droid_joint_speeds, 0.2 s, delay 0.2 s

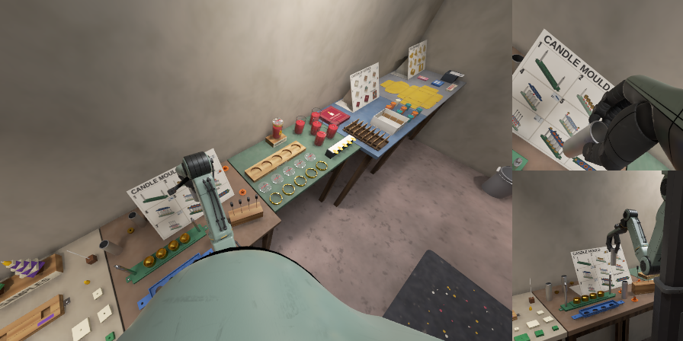R joints -14 17 121 10 -102 -12, 577 176 282, 0 -1 -100, 86 51 0, 30, tips 20 31 148, 31 80 149, 8 80 150, -13 52 67. Torso joints 749. Base. Camera 105 -13 923, 62 -11 -78, -17 -99 0

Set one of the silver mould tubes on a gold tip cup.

[-0.49, -0.21, 0.30, -0.25, -0.09, 0.25, 0.87, 0.000, 0.000, 0.000, 0.000, 0.000, 0.000, 0.000, 0.000, 0.000, 0.000, 0.000, 0.000, 0.000, 0.000, 0.000, 0.00]
